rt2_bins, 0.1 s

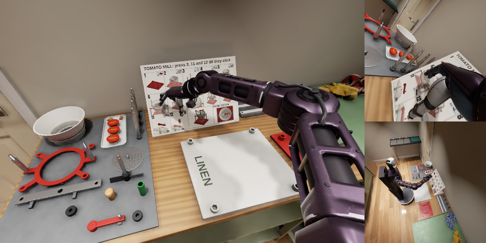R 653 -108 144, 20 15 -97, 66 71 24, 81, tips 12 -8 104, 20 86 105, 5 88 106, -8 33 56, -18 32 50. Base. Head -14 41. Camera 133 -24 531, 73 -18 -66, -24 -97 0

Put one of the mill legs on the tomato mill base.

0 128 141 136 124 135 121 75 128 128 128 128 128 128 128 127 128 128 128 128 128 128 128 128 128 128 128 128
